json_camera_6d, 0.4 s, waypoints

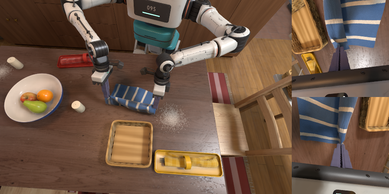R -211 -12 727, -8 70 71, -18 69 -70, 2. L 52 46 717, -9 70 71, 18 -69 70, 2. Base. Camera 754, 2 -43 -90
{"right": {"position": [-0.211, -0.012, 0.727], "rotation": [0.979, 0.189, -0.072, -0.184, 0.686, -0.704], "gripper": 0.002}, "left": {"position": [0.052, 0.046, 0.717], "rotation": [-0.979, -0.193, 0.067, 0.184, -0.688, 0.702], "gripper": 0.002}, "base": [0.000, 0.000, 0.000]}

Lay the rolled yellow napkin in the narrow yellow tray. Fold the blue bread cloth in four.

{"right": {"position": [-0.196, -0.044, 0.782], "rotation": [0.980, 0.185, -0.075, -0.191, 0.761, -0.620], "gripper": 0.000}, "left": {"position": [0.066, 0.019, 0.764], "rotation": [-0.978, -0.193, 0.074, 0.197, -0.766, 0.612], "gripper": 0.000}, "base": [0.000, 0.000, 0.000]}
